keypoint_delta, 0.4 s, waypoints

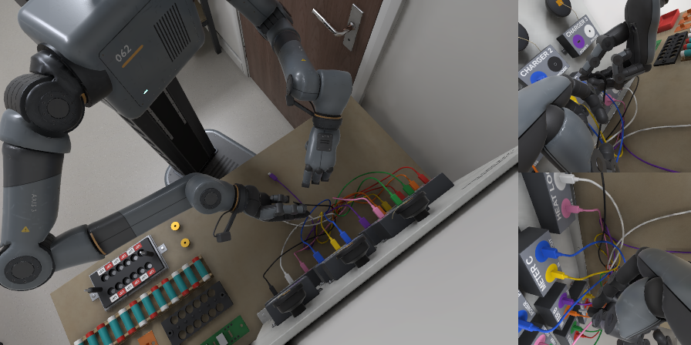R 39 705 147, 100 -5 -3, 5 100 3, 2, tips 15 36 124, 24 54 126, 6 55 125, -13 42 57. L 69 741 247, -9 97 -22, 9 23 97, 13, tips 17 -26 108, 26 -66 109, 6 -44 74, -13 -40 67. Base. Camera 911, -7 94 33, 100 8 0

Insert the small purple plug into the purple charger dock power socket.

R520463462498517461495508460t507538479i498477489m500481488r500499500 L427575522543500505525507518t501500500i500500500m500500500r500500500 B500500500
